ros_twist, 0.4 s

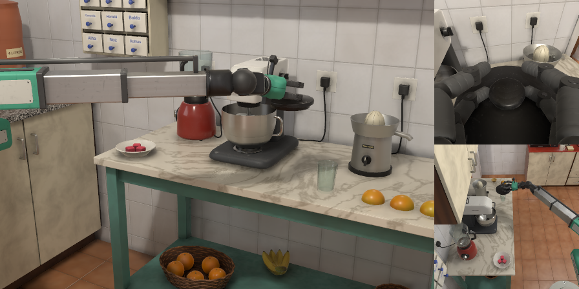R 790 740 318, 20 95 -24, 98 -20 0, 37, tips 19 -27 147, 18 26 147, -18 30 147, -18 -30 147. Camera 1345 -744 658, -46 83 -31, 88 48 0

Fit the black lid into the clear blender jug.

twist: {linear: {x: 0.000, y: 0.000, z: 0.099}, angular: {x: 0.00, y: 0.00, z: 0.00}}
gripper: {position: 0.037}
thumb: {thumb_x: 0.000, thumb_y: 0.000, thumb_z: 0.000}
index: {index_x: 0.000, index_y: 0.000, index_z: 0.000}
middle: {middle_x: 0.000, middle_y: -0.005, middle_z: -0.003}
ring: {ring_x: 0.000, ring_y: 0.005, ring_z: -0.003}
